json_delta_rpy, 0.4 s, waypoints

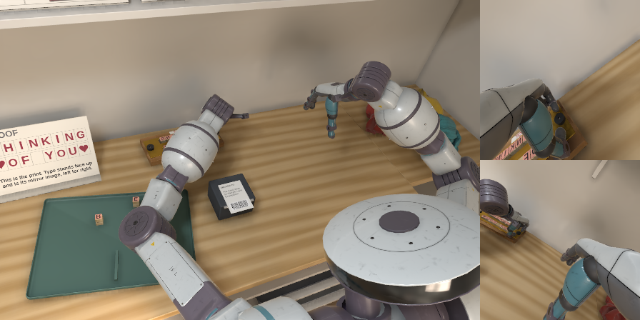R 720 -282 246, 0 0 -100, 100 0 0, 119, tips 21 -14 152, 30 130 154, 6 130 155. L 972 -14 27, 6 -2 -100, -99 12 -6, 25, tips 22 -25 133, 25 -86 135, 9 -55 93. Base. Camera -13 418 1018, 60 -35 -72, -39 -91 12

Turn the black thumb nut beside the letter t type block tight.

{"right": {"position": {"x": 0.3, "y": -0.5, "z": -0.3}, "rotation": {"roll": 0.1, "pitch": 0.0, "yaw": 0.0}, "index": {"index_x": 0.0, "index_y": -0.1, "index_z": 0.0}, "middle": {"middle_x": 0.0, "middle_y": -0.1, "middle_z": 0.0}}, "left": {"position": {"x": -1.4, "y": 1.0, "z": -0.4}, "rotation": {"roll": 0.4, "pitch": -0.6, "yaw": 40.1}, "grip": 0.17, "thumb": {"thumb_x": 2.0, "thumb_y": -5.0, "thumb_z": -0.1}, "index": {"index_x": -0.2, "index_y": 0.6, "index_z": -0.8}, "middle": {"middle_x": 0.0, "middle_y": 0.0, "middle_z": 0.1}}}
